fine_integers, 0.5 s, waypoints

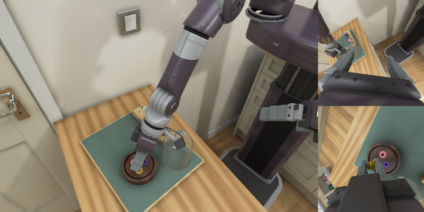R 621 -193 79, 49 -1 -87, -70 -60 -39, 27. L 374 53 300, -20 -65 -73, -69 62 -37, 94. Camera 778 92 651, -46 -53 -71, -75 67 -1
62095,-19286,7910,-25422,12743,-6742,2667,37414,5301,29964,8919,-24123,8076,9400

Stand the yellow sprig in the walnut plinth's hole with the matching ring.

61980,-19354,7706,-25415,12737,-6754,3361,37444,5305,29945,8910,-24123,8078,9400
